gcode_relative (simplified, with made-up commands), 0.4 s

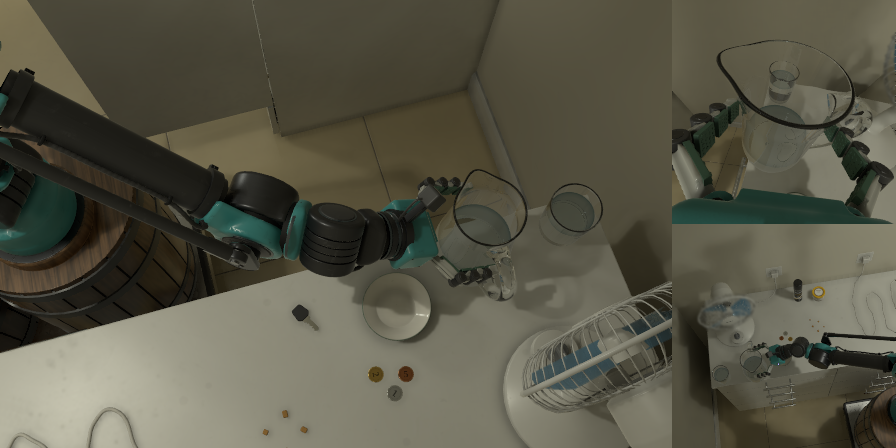R 917 -346 141, 87 -1 -50, -1 -100 0, 116. Camera 644 -606 1106, 7 32 -95, 96 -27 -2

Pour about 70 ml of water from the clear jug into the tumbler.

G91 G1 X11.8 Y0.1 Z-6.5
